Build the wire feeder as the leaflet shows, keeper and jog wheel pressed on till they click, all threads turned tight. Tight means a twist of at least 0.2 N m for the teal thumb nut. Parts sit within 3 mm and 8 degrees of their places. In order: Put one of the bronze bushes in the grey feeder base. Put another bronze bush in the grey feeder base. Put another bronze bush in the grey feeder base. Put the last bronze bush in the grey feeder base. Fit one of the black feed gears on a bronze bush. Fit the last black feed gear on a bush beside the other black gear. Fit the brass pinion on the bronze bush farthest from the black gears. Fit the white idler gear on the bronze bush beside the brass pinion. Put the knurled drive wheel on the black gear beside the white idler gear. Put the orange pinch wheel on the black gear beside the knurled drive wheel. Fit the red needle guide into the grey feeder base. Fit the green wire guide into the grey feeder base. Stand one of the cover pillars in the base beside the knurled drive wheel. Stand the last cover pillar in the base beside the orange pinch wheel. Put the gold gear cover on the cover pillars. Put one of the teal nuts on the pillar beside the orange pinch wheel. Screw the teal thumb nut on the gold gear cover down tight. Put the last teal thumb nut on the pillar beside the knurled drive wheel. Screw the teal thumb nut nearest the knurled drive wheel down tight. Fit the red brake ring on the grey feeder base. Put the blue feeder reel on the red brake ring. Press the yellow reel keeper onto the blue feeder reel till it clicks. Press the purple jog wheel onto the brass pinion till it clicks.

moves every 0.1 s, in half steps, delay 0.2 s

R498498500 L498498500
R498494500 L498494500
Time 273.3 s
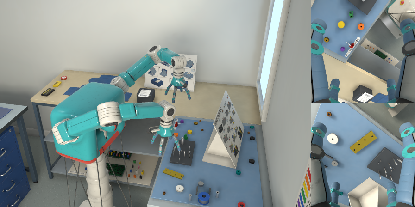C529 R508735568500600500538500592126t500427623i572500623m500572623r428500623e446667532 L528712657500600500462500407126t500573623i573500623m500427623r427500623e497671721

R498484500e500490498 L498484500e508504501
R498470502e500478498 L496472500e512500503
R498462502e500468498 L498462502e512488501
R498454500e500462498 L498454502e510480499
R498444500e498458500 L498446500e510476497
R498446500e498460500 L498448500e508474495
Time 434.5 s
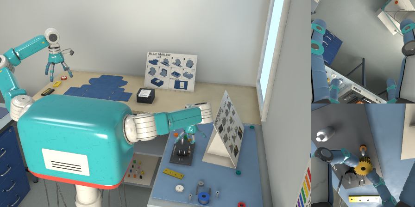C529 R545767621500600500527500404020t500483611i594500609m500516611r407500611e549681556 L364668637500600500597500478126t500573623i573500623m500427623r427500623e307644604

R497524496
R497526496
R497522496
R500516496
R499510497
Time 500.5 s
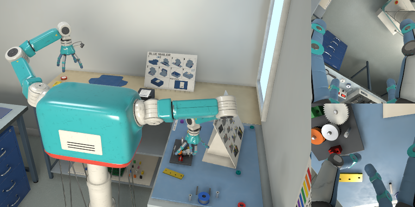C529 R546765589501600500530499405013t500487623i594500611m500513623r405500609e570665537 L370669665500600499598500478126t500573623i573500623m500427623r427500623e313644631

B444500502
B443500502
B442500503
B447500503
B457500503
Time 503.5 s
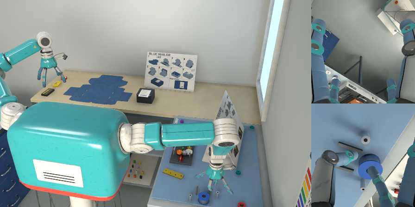C529 R568770531500600500437500423026t500480623i594500611m500520623r404500609e559660487 L359668620500600500598500479126t500573623i573500623m500427623r427500623e302644588

R505498498
hold
R500498500
R500500500t500501500i502500498m500499500
R503508504t500505498i501500499m500494497r501500500
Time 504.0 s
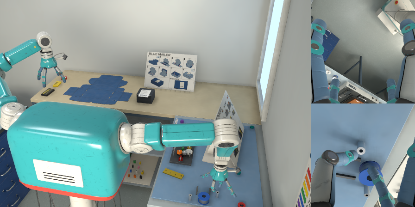C529 R571771531500600500432500427026t500480623i594500611m500520623r404500609e560660487 L359669620500600500598500479126t500573623i573500623m500427623r427500623e302644588

R508518507t500501500i502500498m500499500r499500499
R506528506i502500498
R504534502t500499501r498500498
R502530501i502500498r497500498
R501520498
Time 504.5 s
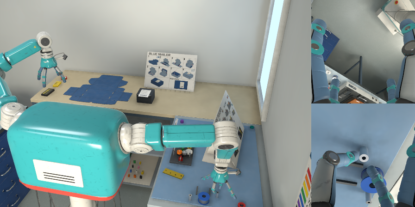C529 R572777532500600500432500427023t500482623i593500612m500518623r405500610e560666489 L359669621500600500598500479126t500573623i573500623m500427623r427500623e302644588

R499512497i502500498r498500498
R498508499r499500499
Ri502500498
Ri502500498
Ri502500498
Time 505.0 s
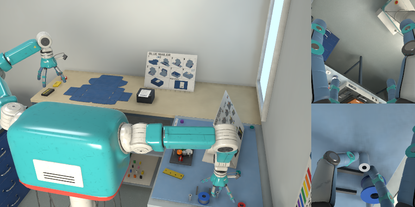C529 R572781532500600500432500427023t500482623i591500613m500518623r404500608e561669491 L359669621500600500598500479126t500573623i573500623m500427623r427500623e302644588

hold
Rt500505500i506500495m500496500
Rm500495500
Rt500506500m500495500
Rt500505500m500495500
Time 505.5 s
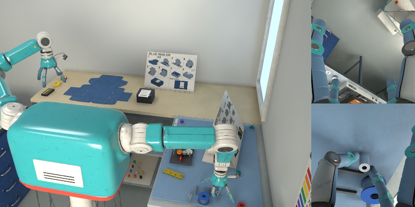C529 R572781532500600500432500427017t500485623i593500611m500516623r404500608e561669491 L359669621500600500598500479126t500573623i573500623m500427623r427500623e302644588

Rt500502499m500498499
Rt500505497i499500500m500492496r502500501
Rt500508495i497500503m500486492r505500504
Rt500511494i495500504m500484491r505500504
Ri495500504r505500504
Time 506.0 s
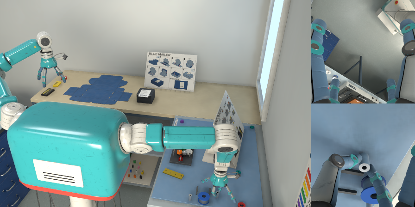C529 R572781532500600500432500427011t500489623i594500610m500513623r406500610e561669491 L359669621500600500598500479126t500573623i573500623m500427623r427500623e302644588

Ri495500504r505500504
Ri495500504r505500504
R500490500i494500504r506500504
R499482502i494500504r506500504
R492480519500498500500i495500503r506500503
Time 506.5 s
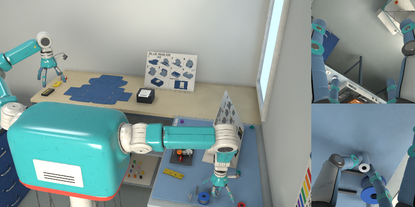C529 R572781532500600500432500427010t500489623i587500616m500512622r413500616e561668490 L359669621500600500598500479126t500573623i573500623m500427623r427500623e302644588

R482482541500496500500i495500503r506500503
R474482564500496500500r506500503
R470480579i496500502r505500503e500512541 Le500500500
R464476590500506500500
R461474597500516500500
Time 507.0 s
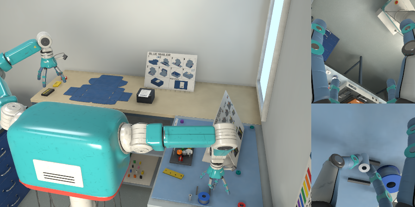C529 R567776545500600500434500425010t500489623i581500620m500512622r422500620e561669496 L359669621500600500598500479126t500573623i573500623m500427623r427500623e302644588

R461474597500524500500i497500501r502500501
R461472600500530500500
R460474599500530500500
R460474599500526500500
R460472599500518500500
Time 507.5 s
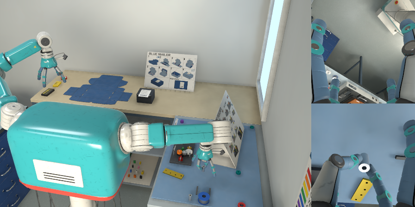C529 R556769573500600500419500442010t500489623i576500621m500512622r424500622e559675512 L359669621500600500598500479126t500573623i573500623m500427623r427500623e302644588

R461474597501510498500
R465476590501498498500
R470478575500486500500
R477484556500482500500
R483488539503484499500
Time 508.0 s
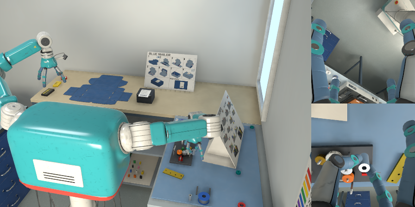C529 R546763598500600500416500446010t500489623i576500621m500512622r424500622e552680531 L359669621500600500598500479126t500573623i573500623m500427623r427500623e302644588

R491492520
R496494507
hold
hold
hold
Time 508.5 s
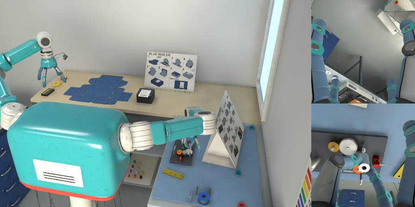C529 R544761604500600501420500440010t500489623i576500621m500512622r424500622e549681536 L359669621500600500598500479126t500573623i573500623m500427623r427500623e302644588

hold
hold
R500498496
hold
hold
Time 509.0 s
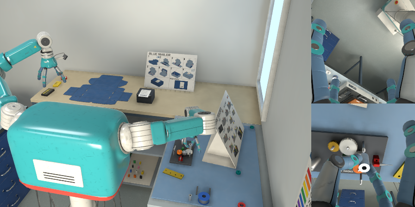C529 R544761603500600501420501440010t500489623i576500621m500512622r424500622e549681535 L359669621500600500598500479126t500573623i573500623m500427623r427500623e302644588

R500498500
hold
Ri507500496r493500497
Rr493500496
Ri507500496r493500496
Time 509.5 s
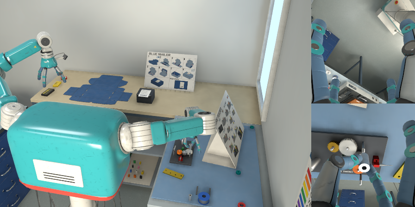C529 R544762603500600501420501440010t500489623i579500620m500512622r421500621e549681535 L359669621500600500598500479126t500573623i573500623m500427623r427500623e302644588

Ri507500496r494500497
Ri507500496r493500496
Ri507500496r495500496
Ri506500495r498500498
Ri504500496r498500498
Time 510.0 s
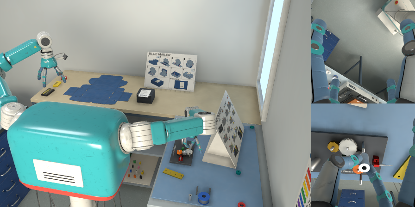C529 R544762603500600501420501440010t500489623i589500614m500512622r412500616e549681536 L359669621500600500598500479126t500573623i573500623m500427623r427500623e302644588

hold
hold
R501502498
R501508498
R500512500
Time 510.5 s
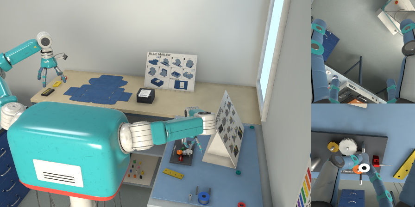C529 R544762603500600501420501440010t500489623i593500611m500512622r411500614e549681536 L359669621500600500598500479126t500573623i573500623m500427623r427500623e302644588

R500510500
R501506498
R501506498
R499508497
R499510497
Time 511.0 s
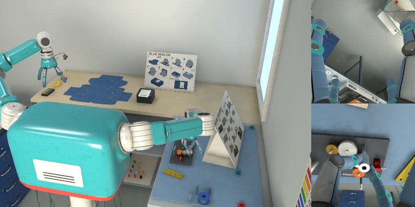C529 R544765604500600501420501440010t500489623i593500610m500512622r411500614e548683536 L359669621500600500598500479126t500573623i573500623m500427623r427500623e302644588

R499516497
R498522499
R500524500
R501528498 L499498497
R498530499
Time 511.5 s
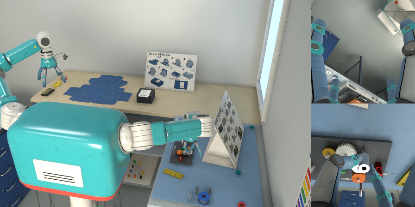C529 R544771604500600501420500440010t500489623i593500610m500512622r411500614e547687537 L359669621500600500598500479126t500573623i573500623m500427623r427500623e302644588

R499528497500498500500
R499516497
R500506500
R500502500
R499500497
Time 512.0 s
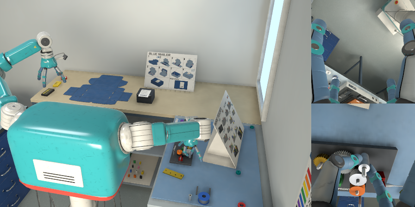C529 R544777604500600500421500439010t500489623i593500610m500512622r411500614e545691539 L359669621500600500598500479126t500573623i573500623m500427623r427500623e302644588

R499500497
hold
hold
hold
Rt500505497i502500499m500492496r497500498
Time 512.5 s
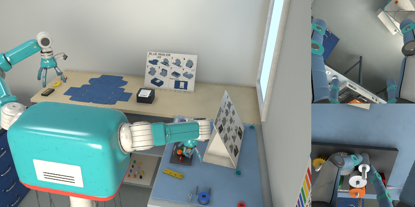C529 R544778604500600500421500439010t500489623i593500610m500512622r411500614e545691539 L359669621500600500598500479126t500573623i573500623m500427623r427500623e302644588

Rt500499500i501500500m500499500r501500500
Rt500499500i499500500m500501500r501500500
Rt500498500m500503500r501500501
Rt500497500m500504500
Rt500494500i501500499m500506500r498500499
